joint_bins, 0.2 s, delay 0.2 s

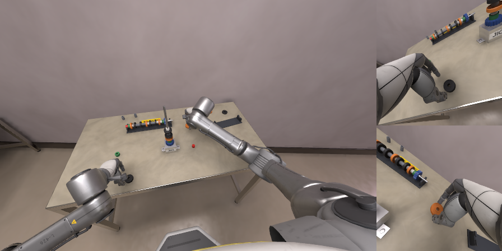R joints 35 26 -36 102 22 -80 44, 683 -121 835, -1 9 -100, 99 13 0, 20, tips 14 25 134, 16 76 136, 7 47 72, -11 44 63. L joints 9 50 -48 141 3 -89 78, 443 228 809, 2 -9 -100, -98 -19 0, 31, tips 13 -18 134, 16 -84 135, 7 -47 80, -11 -44 71. Torso joints 703. Base. Camera 134 -14 1403, 68 -13 -72, -19 -98 0

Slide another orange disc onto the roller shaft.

140 131 133 139 152 116 115 13 128 128 128 128 128 128 128 129 127 128 129 127 128 128 128 128 128 128 128 78 128 128 128 128 128 128 128 128 128 128 128 128 128 128 128 128
